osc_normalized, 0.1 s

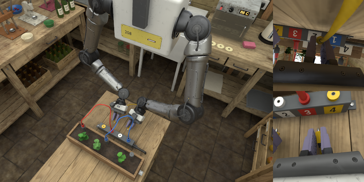R 283 -52 34, 79 6 -61, 7 -100 -2, 13. L 291 56 43, 77 -18 -61, 21 98 -1, 14. Base. Camera 753 290 1085, -56 -25 -79, -45 89 4

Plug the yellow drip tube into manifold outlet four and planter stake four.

[-0.004, -0.010, 0.048, 0.173, 0.034, -0.141, 1.00, -0.003, 0.045, 0.072, -0.160, 0.054, 0.131, 1.00, 0.000, 0.000, 0.000]
